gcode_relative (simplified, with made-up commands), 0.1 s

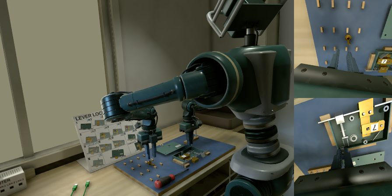R 381 -69 69, 0 0 -100, 2 100 0, 9. L 395 200 86, 0 -1 -100, -20 -98 1, 22. Base. Camera -350 806 550, 76 -62 -19, -64 -77 -7

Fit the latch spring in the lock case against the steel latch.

T1 G91 G1 X-4.0 Y3.1 Z-2.4 A0.0 B0.0 C0.0 S0.0
T2 G91 G1 X5.3 Y15.8 Z-0.3 A0.0 B0.0 C-0.4 S22.2
